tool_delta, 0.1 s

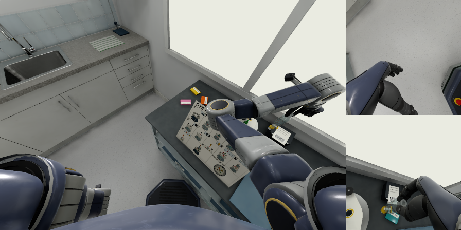R 556 458 324, 0 100 -1, 94 0 34, 9, tips 16 33 124, 24 53 125, 6 59 125, -10 43 56, -22 42 50. L -467 976 -58, 43 81 -40, 71 -57 -41, 96, tips 15 12 123, 21 -106 124, 4 -106 125, -13 -107 122, -28 -104 102. Base. Camera 1570, 0 82 57, 100 0 0

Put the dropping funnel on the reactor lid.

R547473488500500500491t499513496i499498500m499490495r500500500l501499501 L500500500
